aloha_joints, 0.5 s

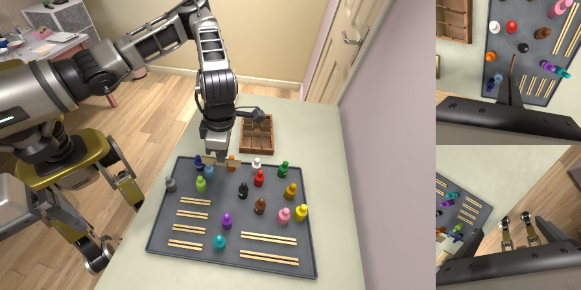R joints 115 11 -90 86 114 -96 76, 403 15 267, 0 0 -100, 0 -100 0, 110. L joints -26 107 26 114 -76 82 73, 366 375 145, 0 -1 -100, 67 -74 1, 2. Torso joints 376. Base. Camera 623 184 560, -54 38 -75, 62 79 -4
[-0.458, 1.867, 0.448, 1.984, -1.332, 1.435, 1.267, 0.02, 2.009, 0.186, -1.567, 1.494, 1.996, -1.683, 1.333, 1.00, 0.376, 0.000, 0.000, 0.000]

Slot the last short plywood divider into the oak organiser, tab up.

[-0.283, 1.422, 0.556, 1.738, -1.671, 1.863, 0.853, 0.00, 2.009, 0.186, -1.568, 1.494, 1.996, -1.683, 1.334, 1.00, 0.376, 0.000, 0.000, 0.000]
